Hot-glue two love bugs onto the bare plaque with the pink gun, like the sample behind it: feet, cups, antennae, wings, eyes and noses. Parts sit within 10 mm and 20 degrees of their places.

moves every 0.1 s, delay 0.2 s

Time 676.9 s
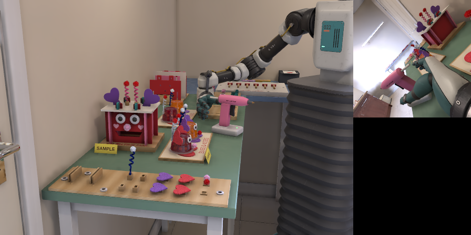C516 R539587596560508420420497440096t515488623i521606624m504606625r487607622l472603603e590563697

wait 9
R510502489t500510501i500491501m500490500r500490500l500492504
R518505479i500488501m500488500r500488500l500491505
R525505470t500509501i500494500m500489500r500489500l500495502
R525504469500501500500t500505501i500496500r500496500l500498501
R524503470t500507501m500499500r500497500
R520502473t500512501i500494501m500499500
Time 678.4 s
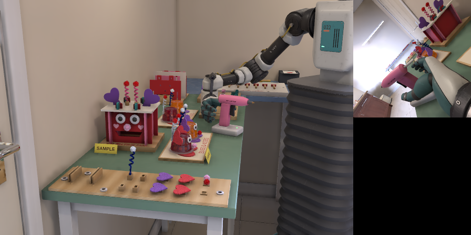C516 R546589589560508420420497440081t515498624i521595625m504594625r488595622l472595607e596570692

R514500480t500503500i500499500m500499500
R509499486t500496499
R505499493t500494499
hold
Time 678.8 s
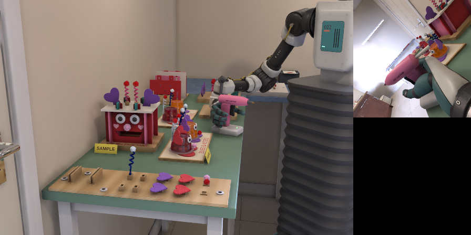C516 R552590580559507420420497440070t515507625i521591626m504593625r488593622l472594607e602577687

R501499499
hold
hold
Rt501505500i500486500m500486500r500486500l497498501
Ri501485501m499488502r498485501l496487504
